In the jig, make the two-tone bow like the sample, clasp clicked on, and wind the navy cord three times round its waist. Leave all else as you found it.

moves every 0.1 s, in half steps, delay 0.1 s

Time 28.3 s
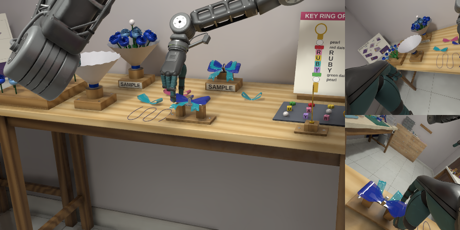C520 R499617614500600499459500409025t515518625i515572626m507545564r490542557e589539627 L434570560500600500538500407096t515512623i521394624m504394625r487393622e445547450

Ri500503500m500500506r500498506
Rm499499505r500499505
Rm499499504
hold
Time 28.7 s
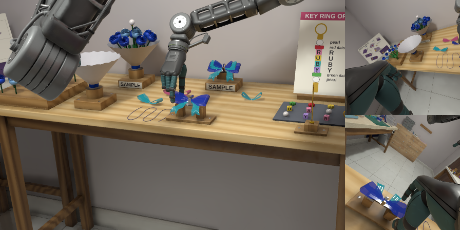C520 R499617614500600499459500409033t515514625i515579626m507544571r490540564e589539627 L434570560500600500538500407096t515512623i521394624m504394625r487393622e445547450

hold
R500494500500502500500t500501500i500498500r500500501
R499468504500510500500t500504499i500495499
R496444507500522500500t500508499i500492499m501500497r500501498
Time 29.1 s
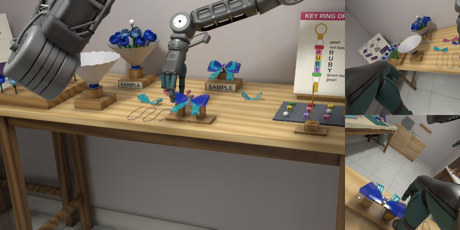C520 R499616614500600499458500409031t515515625i515578626m506543574r490540566e589539627 L434570560500600500538500407096t515512623i521394624m504394625r487393622e445547450

R495450515500540500500t500501500i500500499m500500501r500501500
R492472519500556500500i500503500m500500501
R490486520500564500500r500500501
R487490522500566500500
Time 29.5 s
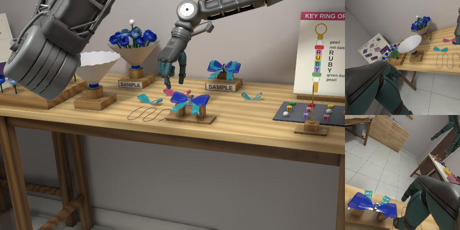C520 R498607617501600500431500428028t515517624i515577625m506543574r490541566e596535629 L434570560500600500538500407096t515512623i521394624m504394625r487393622e445547450

R487494526500566500500
R487498526500564502500
R487500524500564502500
R487500524500564500500
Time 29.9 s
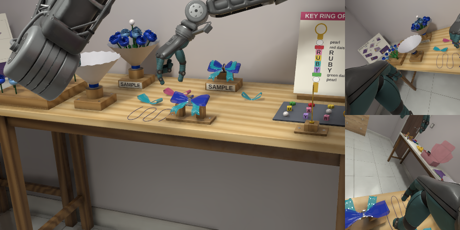C520 R495606622500600500407500463029t515517624i515577625m506543574r490541566e603533627 L434570560500600500538500407096t515512623i521394624m504394625r487393622e445547450

R485500525500566500500
R485500525500566500500
R487502524500566500500
R489504524500566500500
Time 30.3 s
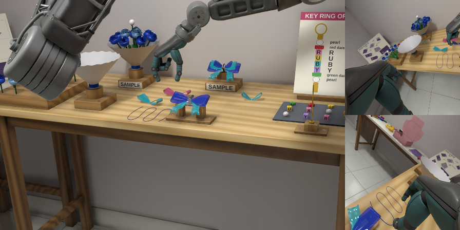C520 R492606628500600499401500516029t515517624i515577625m506543574r490541566e604538622 L434570560500600500538500407096t515512623i521394624m504394625r487393622e445547450

R489508524500566500500
R487508524502566500500
R487510522502566500500
R489512522500566500500e455546450
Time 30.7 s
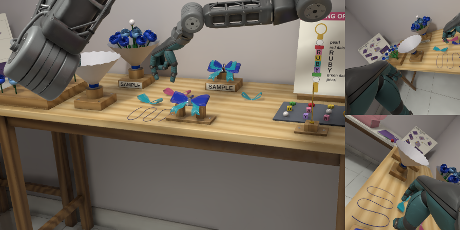C520 R490608632500600499417500555029t515517624i515577625m506543574r490541566e601549611 L434570560500600500538500407096t515512623i521394624m504394625r487393622e445547450

R489516522500566498500
R489516522500564498500
R488518518500564500500
R488518518500566500500
